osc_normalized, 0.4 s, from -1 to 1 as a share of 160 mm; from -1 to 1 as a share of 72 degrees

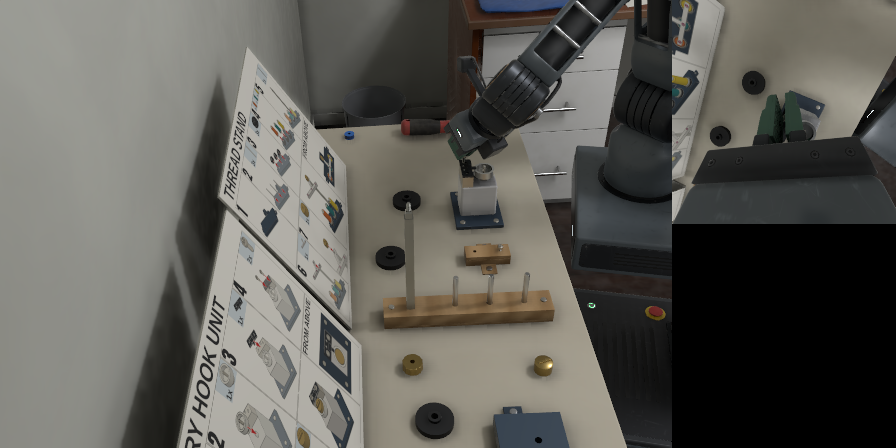R 385 220 124, 43 -43 -79, -72 -70 -1, 8. Base. Camera 289 1244 807, 24 -74 -63, -97 -24 -8

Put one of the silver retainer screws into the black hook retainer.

[-0.007, -0.004, -0.015, 0.000, 0.000, 0.000, 1.00, 0.000, 0.000, 0.000]
